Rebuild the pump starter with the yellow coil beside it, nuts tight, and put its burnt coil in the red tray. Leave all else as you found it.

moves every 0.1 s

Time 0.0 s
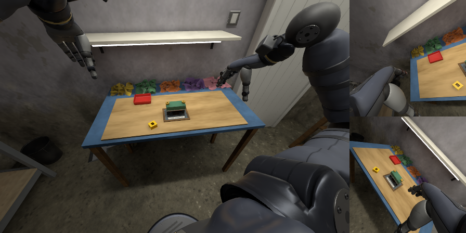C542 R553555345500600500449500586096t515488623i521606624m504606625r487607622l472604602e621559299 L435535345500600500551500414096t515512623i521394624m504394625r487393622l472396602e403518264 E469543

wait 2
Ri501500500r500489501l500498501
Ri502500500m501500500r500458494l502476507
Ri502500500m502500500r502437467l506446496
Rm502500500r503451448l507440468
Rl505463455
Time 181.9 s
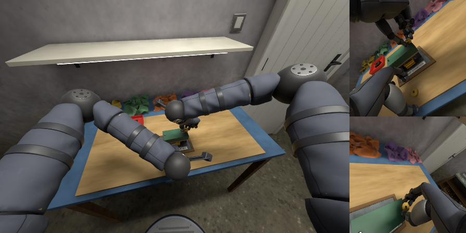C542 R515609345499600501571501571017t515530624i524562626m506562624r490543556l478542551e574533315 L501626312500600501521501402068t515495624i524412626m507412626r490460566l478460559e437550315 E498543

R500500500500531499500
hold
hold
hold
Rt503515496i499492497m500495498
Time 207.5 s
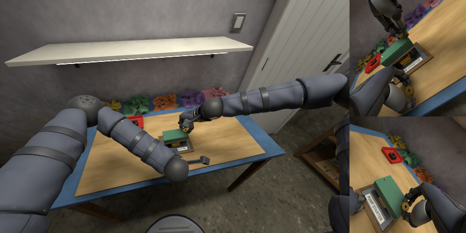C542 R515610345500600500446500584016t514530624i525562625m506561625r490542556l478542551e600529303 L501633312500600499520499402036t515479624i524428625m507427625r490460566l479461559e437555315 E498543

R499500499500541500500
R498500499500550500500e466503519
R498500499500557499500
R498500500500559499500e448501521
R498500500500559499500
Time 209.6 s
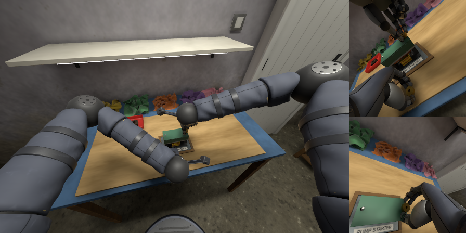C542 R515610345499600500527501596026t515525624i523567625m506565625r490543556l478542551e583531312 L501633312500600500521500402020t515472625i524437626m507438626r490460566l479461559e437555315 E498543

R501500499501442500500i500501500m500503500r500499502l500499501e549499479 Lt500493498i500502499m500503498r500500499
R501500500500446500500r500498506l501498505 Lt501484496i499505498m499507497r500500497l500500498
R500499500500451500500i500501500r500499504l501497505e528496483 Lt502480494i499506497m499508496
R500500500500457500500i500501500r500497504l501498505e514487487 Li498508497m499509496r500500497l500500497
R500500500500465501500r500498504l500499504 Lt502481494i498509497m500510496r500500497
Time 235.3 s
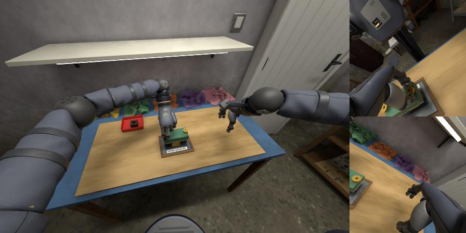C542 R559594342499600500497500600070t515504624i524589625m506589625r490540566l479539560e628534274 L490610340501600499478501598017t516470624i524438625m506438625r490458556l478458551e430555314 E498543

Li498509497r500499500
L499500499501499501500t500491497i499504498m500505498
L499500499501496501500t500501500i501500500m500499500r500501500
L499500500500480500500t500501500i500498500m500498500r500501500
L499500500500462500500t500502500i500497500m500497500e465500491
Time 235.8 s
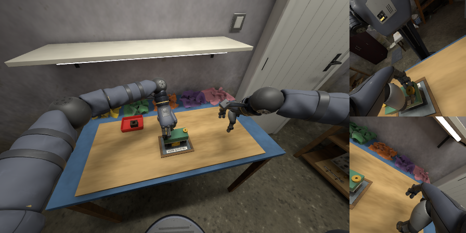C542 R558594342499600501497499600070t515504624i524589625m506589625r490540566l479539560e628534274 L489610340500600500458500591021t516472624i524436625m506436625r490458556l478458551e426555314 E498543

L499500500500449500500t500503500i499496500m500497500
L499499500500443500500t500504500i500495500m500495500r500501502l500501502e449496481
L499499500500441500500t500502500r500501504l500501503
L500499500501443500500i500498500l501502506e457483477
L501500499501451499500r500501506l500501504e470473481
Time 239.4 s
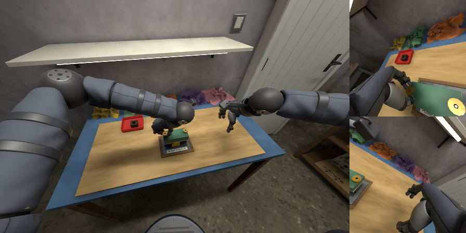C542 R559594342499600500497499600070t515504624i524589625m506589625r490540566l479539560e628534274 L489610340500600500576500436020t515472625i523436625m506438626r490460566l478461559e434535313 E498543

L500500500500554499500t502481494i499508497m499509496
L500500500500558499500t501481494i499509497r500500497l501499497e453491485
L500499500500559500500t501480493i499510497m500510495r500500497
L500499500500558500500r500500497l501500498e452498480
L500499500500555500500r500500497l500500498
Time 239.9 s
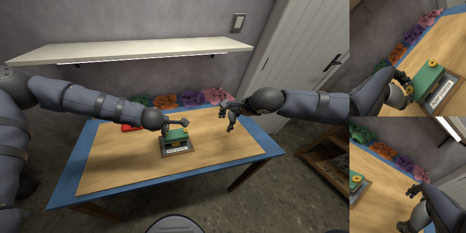C542 R559594342499600501497499600070t515504624i524589625m506589625r490540566l479539560e628534274 L490610340499600500492499400017t516469624i524437625m505439625r490460562l479460556e411531305 E498543

L500500499500551499500m500509496r500500497l500500498e471493482
L500500499500543499500e487485487
L500499499500533499500m500510496r500499498l500499498
L501499500499527500500
L501499500499526500500e497506500
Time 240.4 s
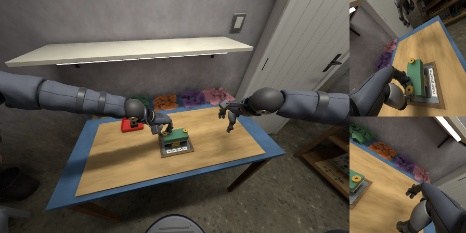C542 R559594342499600500497500600070t515504624i524589625m506589625r490540566l479539560e628534274 L489610340499600500420499440016t515469624i524437625m506438625r491459558l479460552e403526299 E498543

L501499500500526499500t500481494r499499499l500499499e487527501
L501499500500529499500e483548503
L500499499500532500500e488553504
L500499499500533500500t501480493i498509497r500499499l500499499
L500500499500537500500
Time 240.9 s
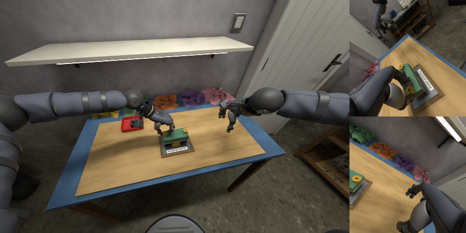C542 R559594342499600500497500600070t515504624i524589625m506589625r490540566l479539560e628534274 L490610340500600500400500490017t514469624i524437625m506438625r490458557l478458551e398546301 E498543

L500500499500545500500
L500500499500552500500e534518520
L500500499500557500500
L500500499501559500500e551505522
L499499499501559500500
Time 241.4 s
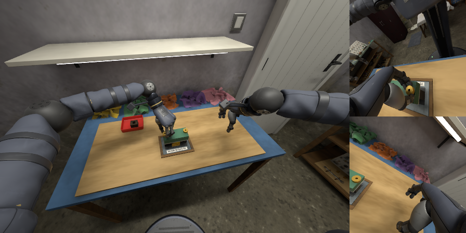C542 R559594342499600500497500600070t515504624i524589625m506589625r490540566l479539560e628534274 L490610340500600500435500576017t514470624i524437625m506439625r490458556l478458551e417555311 E498543

L499499499500552501500
L499499499500530501500e528497507
L499499499500510501500
hold
hold
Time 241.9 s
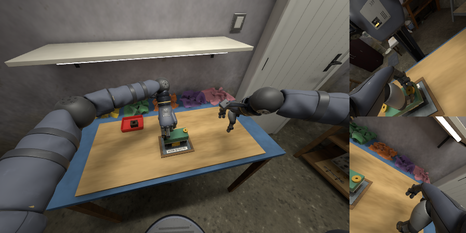C542 R559594342499600500497499600070t515504624i524589625m506589625r490540566l479539560e628534274 L490610340501600499478501598017t515470624i523438625m506439625r490458556l478458551e430555314 E498543

Lt501487496i499506498m500506497
L499499499501496501500t500497499i500501499m500501499
L499499499501480501500t500501500i500499500m500499500
L499499500501462500500t500502500i500497500m500498500e464499491
L498500500500449500500t501503500i500496500m500497500
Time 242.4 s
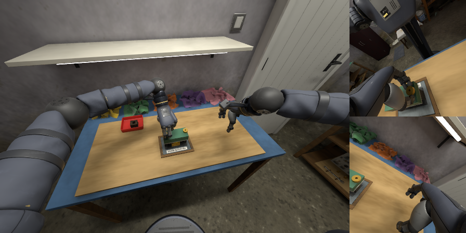C542 R558594342499600500497500600070t515504624i524589625m506589625r490540566l479539560e628534274 L489610340500600500451499587021t514473624i524436625m506437625r490458556l478458551e422554313 E498543

L498500500500442500500t501503500i500496500m500496500e447495480
L499500500500441499500i500498500m500497500
L500499500501443499500e457484477
L500500499501451499500m500498500r500501502l500501501e470474481
L501499500500460499500i500499500r500503503l501502504
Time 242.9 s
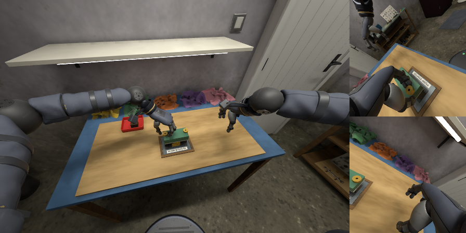C542 R559594342499600501497499600070t515504624i524589625m506589625r490540566l479539560e628534274 L489610340499600500400499504028t515475624i524433625m506433625r490458556l478458551e400548302 E498543

L500500500500464500500r500501506l500501503
L500500500500466500500r500501504l501502505e501464494
L500499499500469500500r500500503l500500503
L500499499500471500500r500500502l500500503e511467498
L500500499500472500500r500500502l500500502
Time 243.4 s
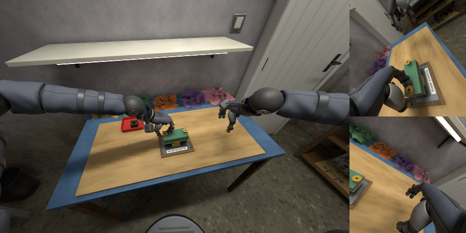C542 R559594342499600500497499600070t515504624i524589625m506589625r490540566l479539560e628534274 L489610340499600500413499451029t515476624i524432625m506432625r490460562l478460557e401530299 E498543

L500500500500471500500r500500502
L500500501500466500500r500500502
L501500501500461500500r500500502l501500501
L501499501501456500500e522504514
L501500500500448500500l500501501e535499518
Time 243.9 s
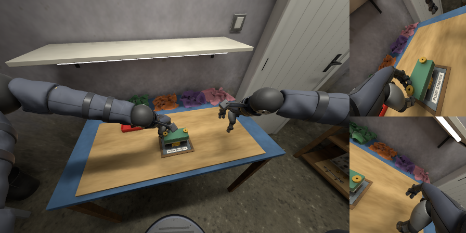C542 R559594342499600500497500600070t515504624i524589625m506589625r490540566l479539560e628534274 L489610340500600500466500406029t515476624i524432625m506432625r490460566l479460559e407531303 E498543

L501500500500442500500
L501500500500440500500e552504520
L500500500500440501500
L500500500499439501500e547510513
L500501499499446501500
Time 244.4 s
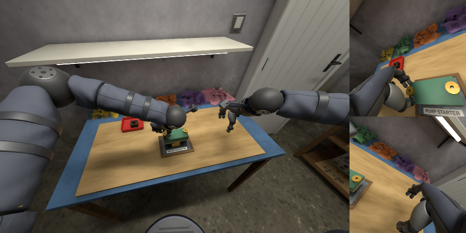C542 R559594342499600500497499600070t515504624i524589625m506589625r490540566l479539560e628534274 L489610340501600500568500427029t515476624i524432625m506432625r490460566l478461560e431534312 E498543

L500500498499469501500
hold
L499500499500499500500
hold
hold
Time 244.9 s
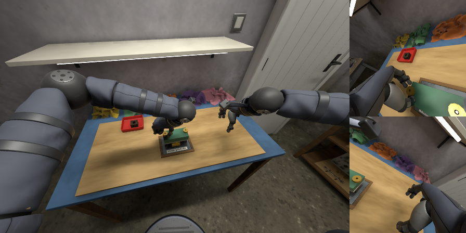C542 R559594342499600501497499600070t515504624i524589625m506589625r490540566l479539560e628534274 L489610340500600500586500448029t515476624i524432625m506432625r490460566l478461560e437536314 E498543

hold
Lt500498500m500502500
L500500500t500495500i500503500m500505500
L500500500500501500500
Lt500496500i500503500m500505500
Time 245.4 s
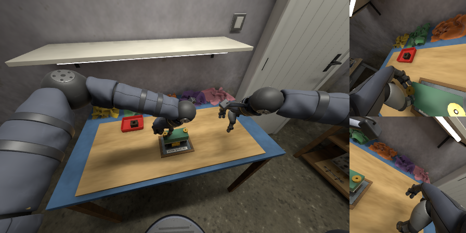C542 R559594342499600501497499600070t515504624i524589625m506589625r490540566l479539560e628534274 L489610340500600500585500448024t515473624i524433625m506435625r490460566l478461560e437536314 E498543

L500500500500501500500t500501500i500503501m500505500
L499500500500505500500i500503501m501500500
L499500500500523500500i500505500
L500500500500543500500i500507500e472488493
L500500500500554500500t500498499i500502499m500502499
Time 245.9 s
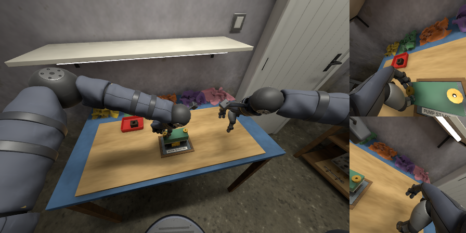C542 R558594342499600500497500600070t515504624i524589625m506589625r490540566l479539560e628534274 L489610340500600500563500422021t515474624i524438626m507436626r490460566l478461560e430533312 E498543

L500500499500558499500t501490498i499505498m499506498r500499499l501500499e453490485
L500500499499559499500t502482495i498508496m499509496r500500497l501500497
L500499499500558500500t502478493i498512496m499510496e450499480
L500499499500555500500t501480494r500500497l501500497
L500499499500552499500r500500497l501499497e471493482
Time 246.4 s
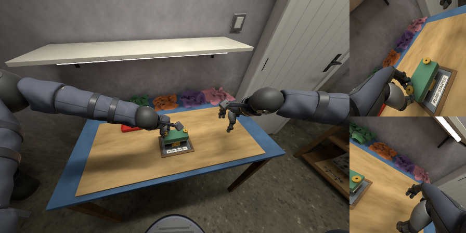C542 R559594342499600500497499600070t515504624i524589625m506589625r490540566l479539560e628534274 L490611340499600500472499404017t516470624i524438626m506439625r490460563l479461557e407531303 E498543

L500499499500544499500r500500497e485484486
L500499499500533499500t500482494r500500497l500500498
L500499500499527499500i497513495r500500497l500500498
L500499500499525499500
L500499500500525499500e488525501
